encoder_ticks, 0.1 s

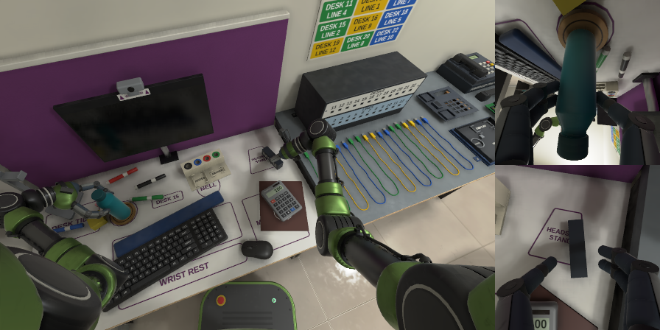R joints 3 23 73 49 -101 46, 653 -126 820, 40 30 -87, 61 -79 0, 61, tips 0 -40 145, 12 39 147, -12 39 147. L joints 59 18 80 61 -100 155, 421 485 869, 7 -76 -64, 100 9 0, 48, tips 0 33 145, 12 -33 146, -12 -33 146. Torso joints 605. Base. Head 0 57. Camera 103 1 1597, 54 0 -84, 0 -100 0
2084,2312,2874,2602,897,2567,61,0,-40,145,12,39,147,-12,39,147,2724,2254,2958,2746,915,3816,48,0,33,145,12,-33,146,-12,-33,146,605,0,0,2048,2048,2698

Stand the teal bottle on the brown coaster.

2070,2343,2767,2594,961,2525,51,0,-35,145,12,34,147,-12,34,147,2726,2255,2960,2746,912,3817,36,0,33,145,12,-33,146,-12,-33,146,605,0,0,2048,2049,2697
